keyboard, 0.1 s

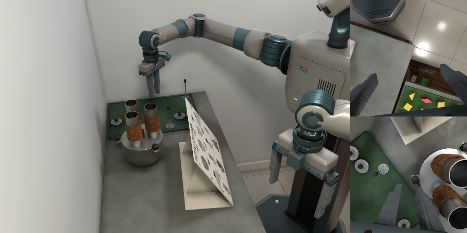R -137 772 1289, 0 100 0, -58 0 -82, 30. L 270 651 555, 0 100 0, 58 0 -82, 128. Base. Camera 1050, -3 58 82, 100 5 0

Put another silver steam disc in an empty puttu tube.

R> d9 f14 w16
